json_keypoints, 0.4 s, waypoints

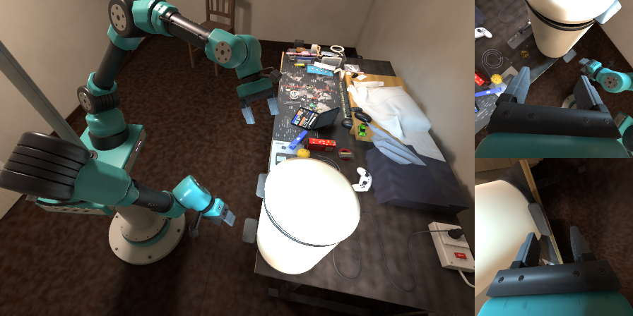R 639 -266 100, 58 -15 -80, -78 19 -60, 53. L 749 -63 432, 35 -54 -77, -85 -53 -1, 78. Camera 711 -596 892, -5 62 -79, 100 7 0
{"right": {"points": [569.6, -248.3, 196.0, 667.6, -273.0, 121.6, 610.3, -259.1, 77.8]}, "left": {"points": [707.3, 2.0, 524.3, 707.7, -88.9, 432.0, 790.3, -36.8, 432.6]}}

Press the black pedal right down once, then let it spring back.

{"right": {"points": [547.8, -246.0, 204.4, 647.9, -271.1, 131.3, 585.6, -256.2, 84.2]}, "left": {"points": [706.7, 2.1, 524.3, 707.7, -89.1, 432.3, 789.9, -36.4, 432.7]}}
